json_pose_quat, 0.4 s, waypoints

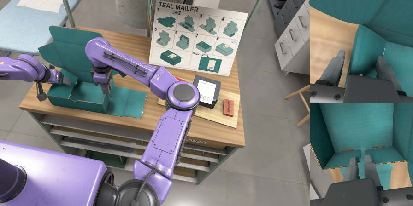R 492 -13 77, -4 0 -100, 100 7 -4, 16. L 498 203 61, 48 -4 -87, 7 -99 8, 62. Camera 13 -270 749, 56 6 -83, 18 -98 6
{"right": {"position": [0.492, -0.013, 0.077], "rotation": [0.013, -0.682, -0.731, 0.013], "gripper": 0.016}, "left": {"position": [0.498, 0.203, 0.061], "rotation": [0.031, 0.967, 0.046, 0.249], "gripper": 0.062}}

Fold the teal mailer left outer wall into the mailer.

{"right": {"position": [0.493, -0.011, 0.068], "rotation": [0.016, -0.682, -0.731, 0.017], "gripper": 0.019}, "left": {"position": [0.495, 0.223, 0.037], "rotation": [-0.008, 0.972, 0.034, 0.234], "gripper": 0.028}}
